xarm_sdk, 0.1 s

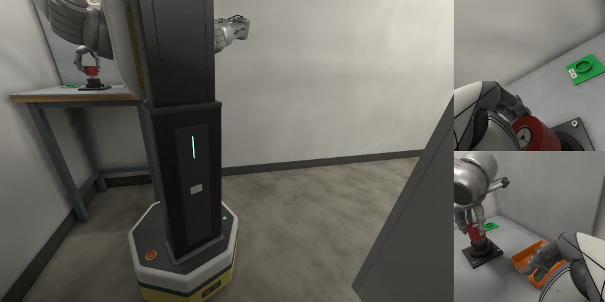R 484 -80 1053, -9 59 -81, 99 17 2, 66, tips 12 10 134, 25 92 135, 7 92 135, -11 44 71. L 667 225 986, -1 0 -100, -14 -99 0, 48, tips 14 -20 134, 25 -85 135, 6 -84 136, -11 -80 131. Base. Camera -693 218 1022, 74 -51 -43, -56 -83 1
right.set_servo_cartesian([484.5, -79.6, 1052.6, 178.9, -36.3, 100.2])
right.set_gripper_position(541)
right.move_thumb(11.9, 9.6, 133.5)
right.move_index(25.3, 91.6, 135.1)
right.move_middle(6.6, 91.9, 135.1)
right.move_ring(-10.8, 43.7, 71.0)
left.set_servo_cartesian([666.6, 224.6, 986.4, -179.9, 0.5, -8.1])
left.set_gripper_position(397)
left.move_thumb(13.5, -19.8, 133.9)
left.move_index(24.9, -84.9, 135.5)
left.move_middle(6.4, -84.1, 135.5)
left.move_ring(-11.1, -79.8, 131.1)
base.move(0.0, 0.0, 0.0)

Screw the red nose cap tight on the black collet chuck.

right.set_servo_cartesian([484.8, -78.9, 1052.5, 178.9, -36.1, 100.1])
right.set_gripper_position(545)
right.move_thumb(11.7, 9.5, 133.5)
right.move_index(25.3, 91.8, 135.2)
right.move_middle(6.6, 91.8, 135.1)
right.move_ring(-10.7, 43.7, 71.1)
left.set_servo_cartesian([667.8, 225.9, 986.8, -180.2, 0.2, -34.1])
left.set_gripper_position(275)
left.move_thumb(16.5, -57.6, 121.9)
left.move_index(22.7, -59.0, 129.5)
left.move_middle(6.4, -68.2, 131.7)
left.move_ring(-11.1, -77.3, 131.2)
base.move(0.0, -0.1, 0.0)
